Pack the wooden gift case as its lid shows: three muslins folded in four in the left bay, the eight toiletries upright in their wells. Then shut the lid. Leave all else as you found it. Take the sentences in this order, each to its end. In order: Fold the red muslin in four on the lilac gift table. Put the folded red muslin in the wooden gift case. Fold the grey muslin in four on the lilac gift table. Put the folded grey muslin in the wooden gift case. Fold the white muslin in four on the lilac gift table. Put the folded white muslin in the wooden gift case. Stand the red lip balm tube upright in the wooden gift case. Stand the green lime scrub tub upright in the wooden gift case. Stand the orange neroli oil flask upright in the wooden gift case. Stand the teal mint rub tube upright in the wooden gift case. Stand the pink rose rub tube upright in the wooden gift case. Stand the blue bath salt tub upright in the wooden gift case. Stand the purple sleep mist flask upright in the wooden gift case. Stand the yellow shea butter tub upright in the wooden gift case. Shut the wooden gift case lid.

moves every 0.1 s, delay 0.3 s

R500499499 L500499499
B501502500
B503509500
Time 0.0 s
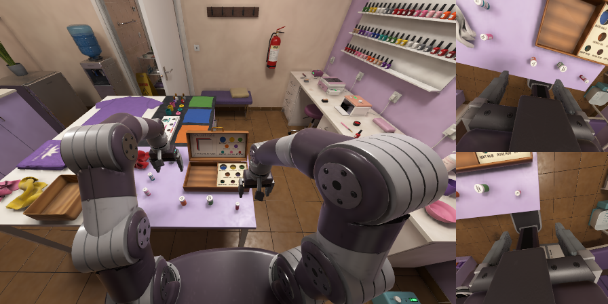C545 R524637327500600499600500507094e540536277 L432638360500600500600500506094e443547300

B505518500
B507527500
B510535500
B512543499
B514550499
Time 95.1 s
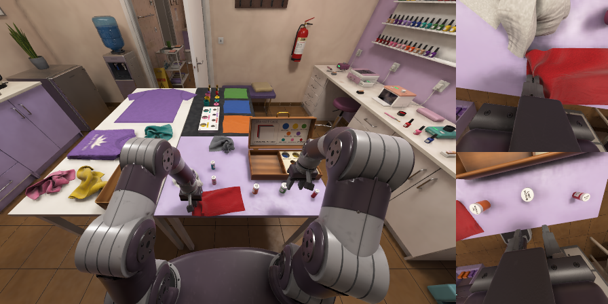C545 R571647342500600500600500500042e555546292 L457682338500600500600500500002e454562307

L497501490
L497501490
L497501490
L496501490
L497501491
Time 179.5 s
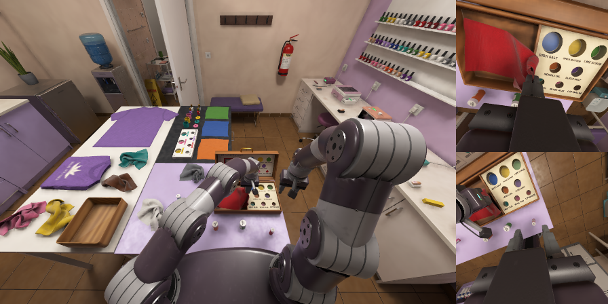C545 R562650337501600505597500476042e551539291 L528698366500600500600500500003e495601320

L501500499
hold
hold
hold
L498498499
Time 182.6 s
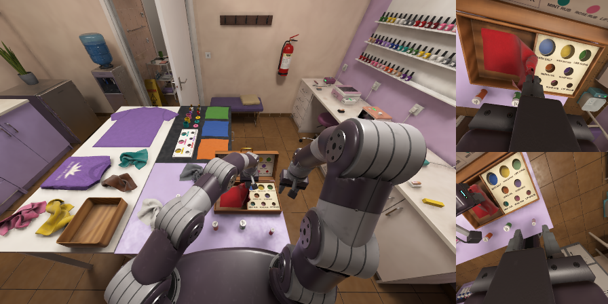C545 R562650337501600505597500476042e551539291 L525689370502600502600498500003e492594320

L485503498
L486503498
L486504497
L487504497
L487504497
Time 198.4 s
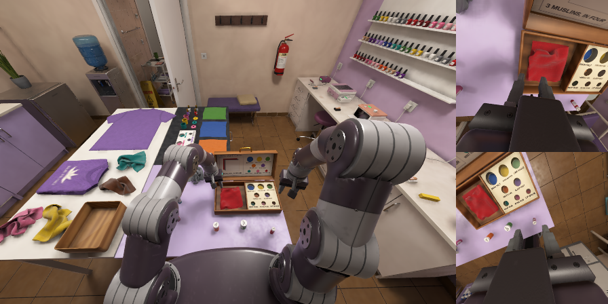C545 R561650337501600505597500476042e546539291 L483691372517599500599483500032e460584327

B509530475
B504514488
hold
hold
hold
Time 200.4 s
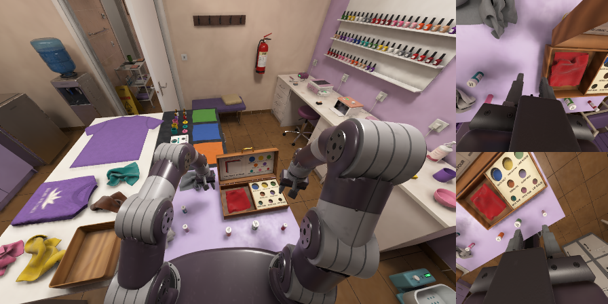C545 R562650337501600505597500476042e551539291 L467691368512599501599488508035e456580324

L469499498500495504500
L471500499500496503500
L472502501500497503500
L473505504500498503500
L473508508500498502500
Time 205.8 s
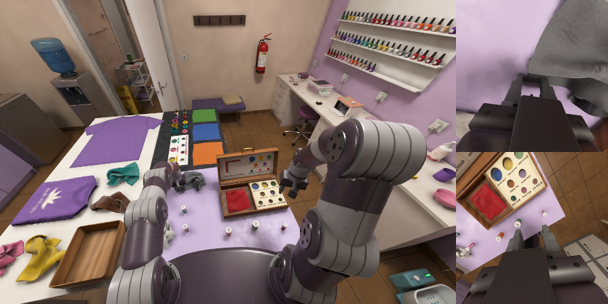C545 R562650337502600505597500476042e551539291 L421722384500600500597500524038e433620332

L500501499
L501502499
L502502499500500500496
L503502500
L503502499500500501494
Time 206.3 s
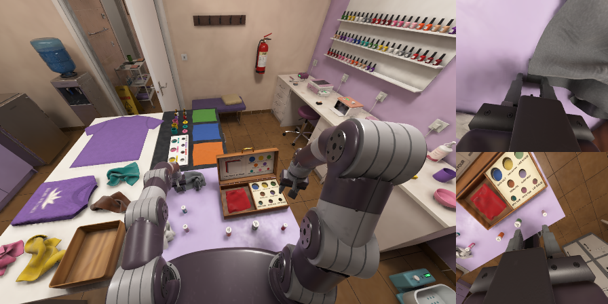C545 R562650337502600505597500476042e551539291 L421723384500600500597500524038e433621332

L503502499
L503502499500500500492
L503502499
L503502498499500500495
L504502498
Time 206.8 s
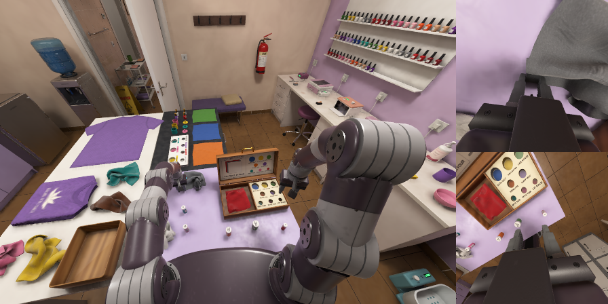C545 R562650337502600505597500476042e551539291 L422723385500600501597500524020e434621333

L504502498500500500494
L504502498
L503502498499500500497
L503502499
L503502499500500500495
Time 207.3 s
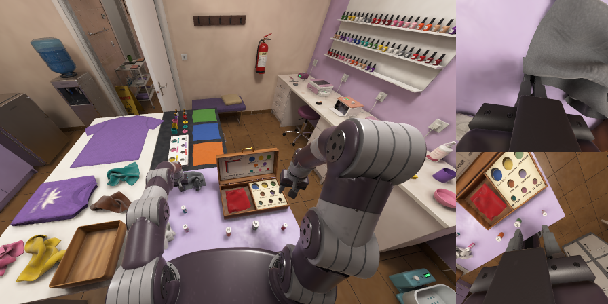C545 R562650337502600505597500476042e551539291 L424723385500600501597500524004e435621333

L503502498
hold
hold
hold
hold
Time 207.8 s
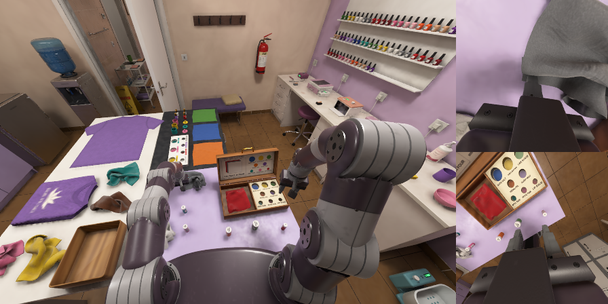C545 R562650337502600505597500476042e551539291 L425723386499600501597500524000e436621333

L501500498
L501498498499500499510
L500494498499500499507
L500491498499500500515
L501493499
L503496499500500500526
L504497501
L505498502500500500507
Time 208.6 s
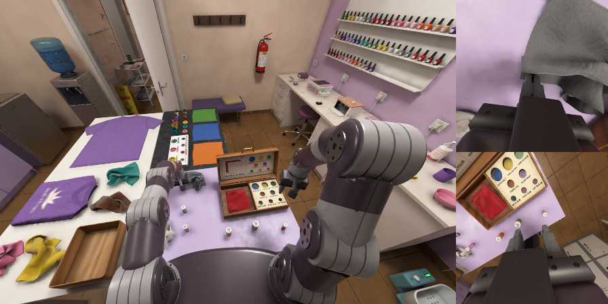C545 R562650337502600505597500476042e551539291 L425721385500600499597500524025e436619333

L505498501
L504498500
hold
hold
hold
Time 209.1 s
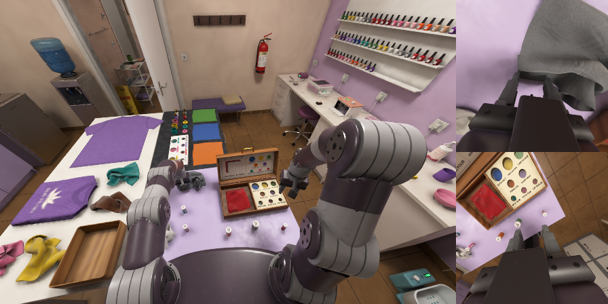C545 R562650337502600505597500476042e551539290 L428720386500600499597500524051e437619333

L499501499500498500500
L499502498500495500496
L498503498501492500500
L497504498501491500496
L497504498501492500500
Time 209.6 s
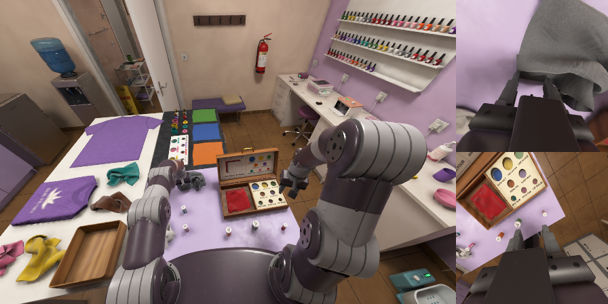C545 R562650337502600505597500476042e551539290 L428721386500600499596500528050e437619333

L498503498501494500500
hold
hold
hold
L500500499
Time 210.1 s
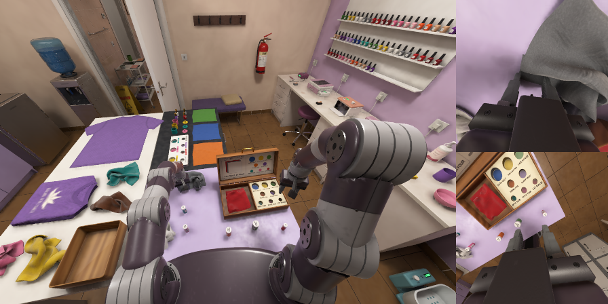C545 R562650337502600505597500476042e551539291 L426723385500600501592500539046e436620333

L500501499
L500502499
L500503499
L500504499
L500503499
L500503499499500500490
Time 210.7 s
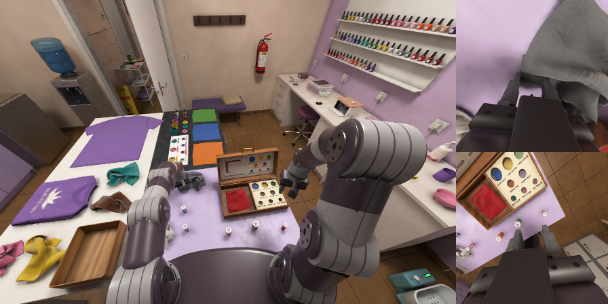C545 R562650337502600505597500476042e551539291 L426723386500600501592500539046e436621333

L500503499499500500490
L500503498500500500503
hold
L500502498500500500492
hold
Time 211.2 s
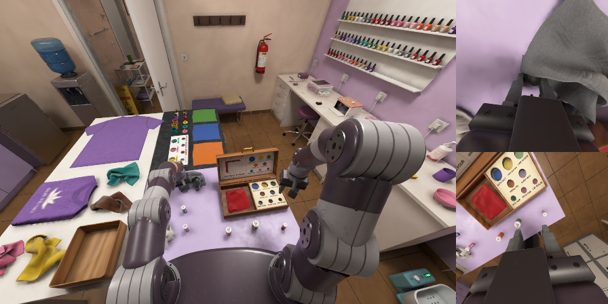C545 R562650337502600505597500476042e551539291 L426723386500600501592500539038e436622333

L500503497
hold
L500503498499500500494
hold
hold
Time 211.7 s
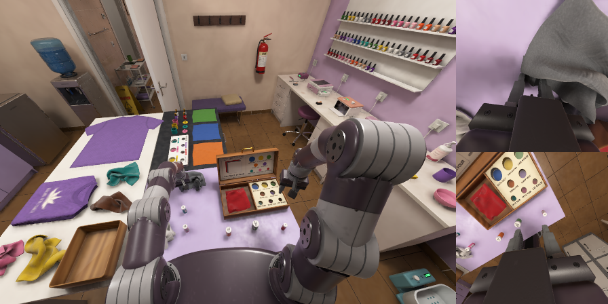C545 R562650337502600505597500476042e551539291 L426723386500600501592500539031e436621333

hold
L500502497500500500493
hold
L500503498
hold
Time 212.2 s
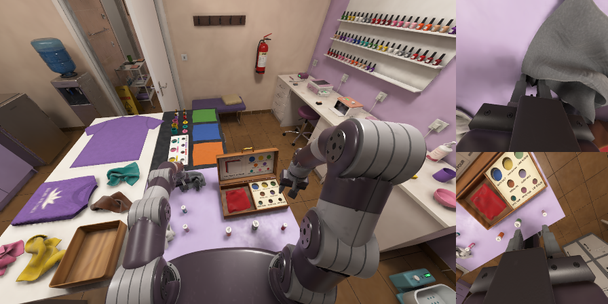C545 R562650337502600505597500476042e551539291 L426723386500600501592500539018e436621333

L500503498499500500493
hold
hold
hold
L500503497500500500496
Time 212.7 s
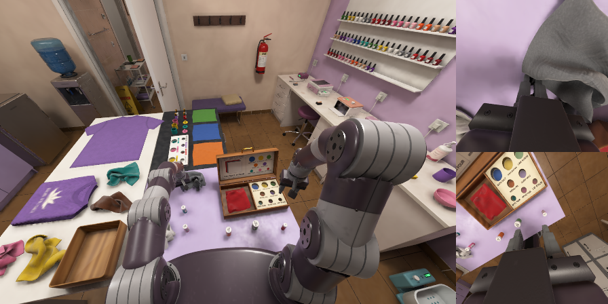C545 R562650337502600505597500476042e551539291 L426723386500600500592500539011e436622333

hold
hold
hold
L499503497499500500495
hold
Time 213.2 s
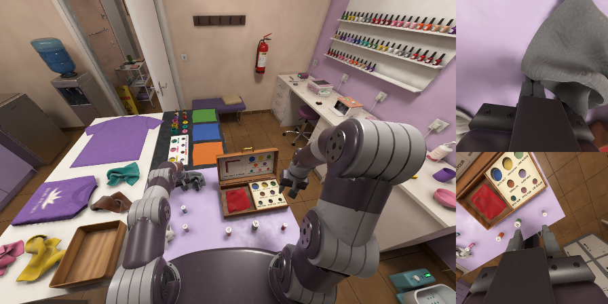C545 R562650337502600505597500476042e551539291 L426723386500600501592500539006e436621333

hold
hold
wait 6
L500497497500501500500
L501490497501502500500
L501477498503502500500
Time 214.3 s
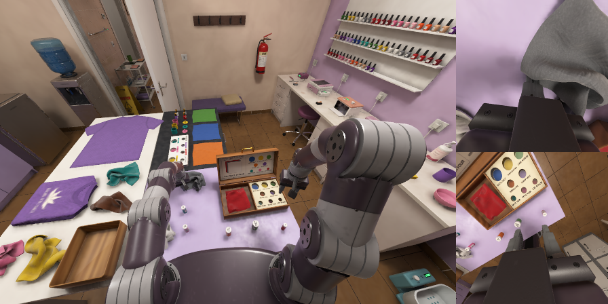C545 R562650337501600505597500476042e551539291 L426723386500600501592500539002e436622333

L502466496503503501500
L502461495503504501500
L502460495504504501500
L502460495505505501500
L501460495505507502500
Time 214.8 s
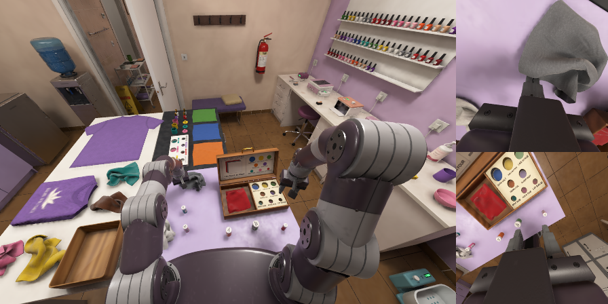C545 R562650337502600505597500476042e551539291 L427708384499600507594499534002e437605332

L501460495506508503500
L501460494507508503500
L501460494507508503500
L500460494507509504500
L500460493507509504500
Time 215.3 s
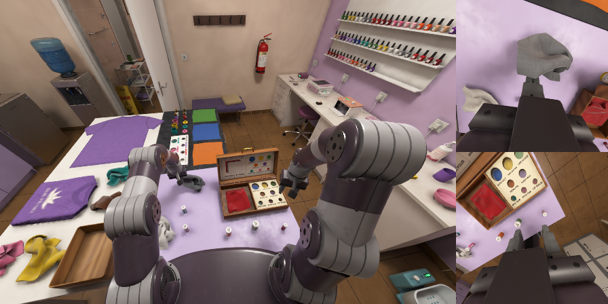C545 R562650337502600505597500476042e551539291 L428689382496598518597500522002e439582324

L501460493507508503500
L500460493507508503500
L500460494507509504500
L500460494507509504500
L500460494507509504500
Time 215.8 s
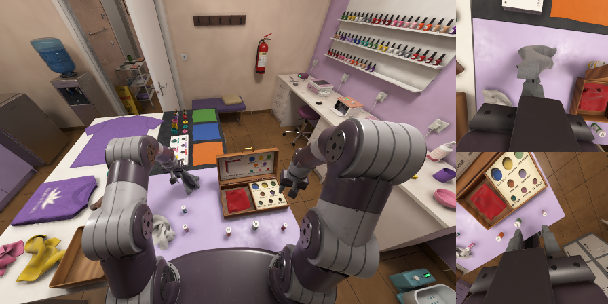C545 R562650337502600505597500476042e551539291 L428665378493594534600505506002e441563311

L499460494506508505500
L498460493506508506500
L497460493506508506500
L496460493505508506500
L496460493505508506500
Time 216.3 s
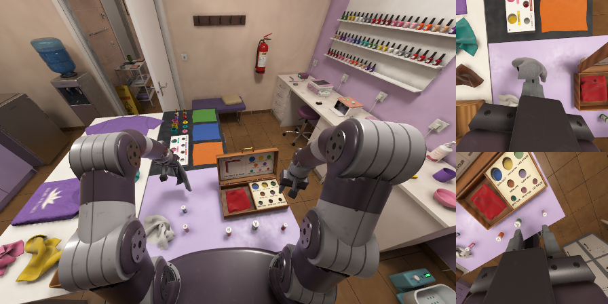C545 R562650337502600505597500476042e551539291 L428645376491588546599514492002e443550296

L496461493505509506500
L496462493506508506500
L496465493505507505500
L496473495504506504500
L497483497502504502500
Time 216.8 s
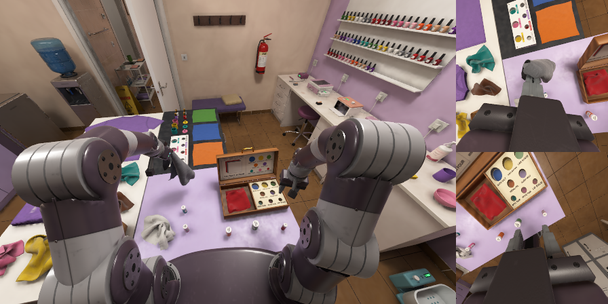C545 R562650337502600505597500476042e551539291 L426622372489581558593528478002e445542281

L499491498501501501500
hold
hold
hold
hold
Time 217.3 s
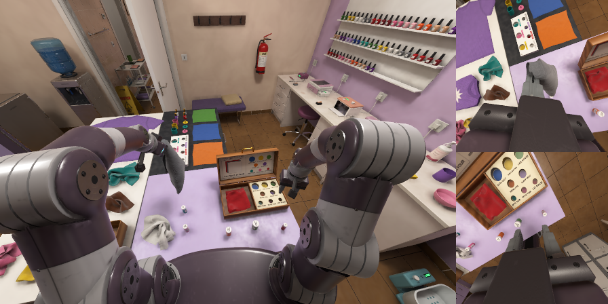C545 R562650337502600505597500476042e551539291 L425616371489579560591532475002e446540275

hold
hold
B499500500
B493502501
B484505503
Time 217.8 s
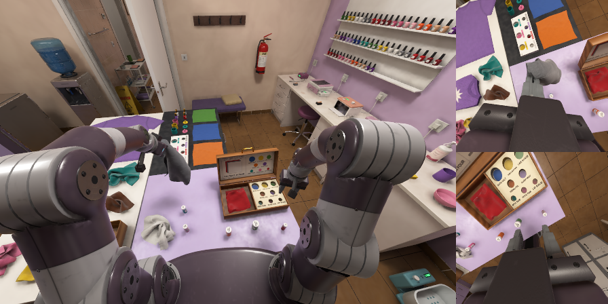C545 R562650337502600505597500476042e551539291 L425616371489579560592532475002e446540275

B473507505
L498497494501501500500 B464509506
B455512507
B448514508
B443515509
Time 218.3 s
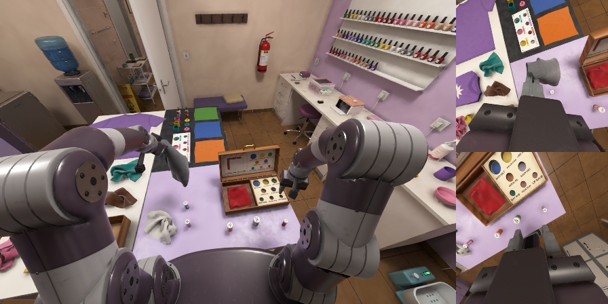C545 R562650336501600505597500476042e552539292 L425616370489579560591532474002e446539276

B439515510
B437516511
B436517511
B437517510
B440515510
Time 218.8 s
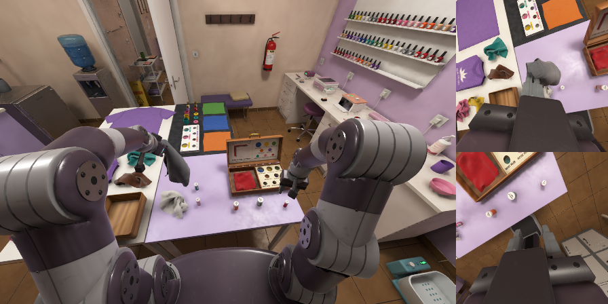C545 R562650337502600505597500476042e551539291 L425616370490579560591532474002e446540275

B445514509
B450513508
B457511507
B466509506
B476507504
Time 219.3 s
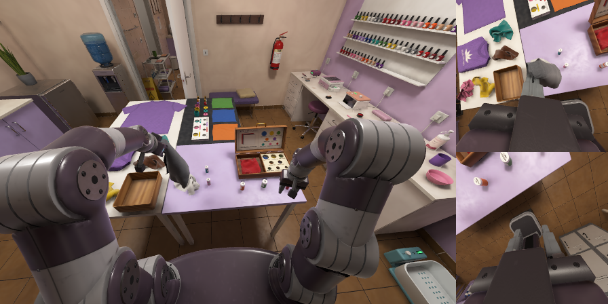C544 R562649338502600505597500476042e552539294 L425615371490579561591532474002e446540279

B486504502
hold
hold
hold
hold
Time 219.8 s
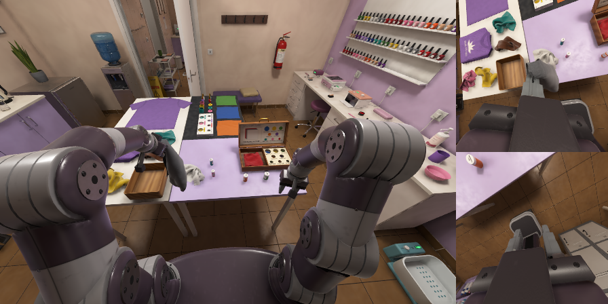C544 R563649338502600506597500476042e552539293 L425615371490579561591532474002e446540277

hold
hold
hold
hold
hold
